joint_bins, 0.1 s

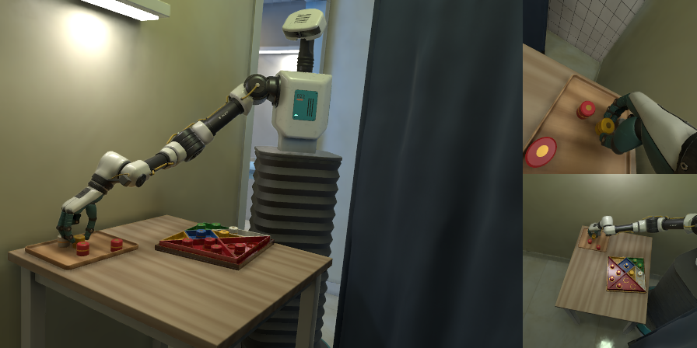R joints 12 45 58 24 -46 35, 413 -676 840, 0 0 -100, 67 -74 0, 26, tips 15 27 124, 24 68 125, 6 67 125, -10 41 65, -21 39 59. Torso joints 426. Base. Camera 1508 -287 1206, -99 10 -14, 9 99 9

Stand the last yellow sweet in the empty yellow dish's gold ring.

122 132 141 129 120 137 27 128 128 128 128 127 128 128 127 128 128 128 128 129 128 127 128 128 128 128
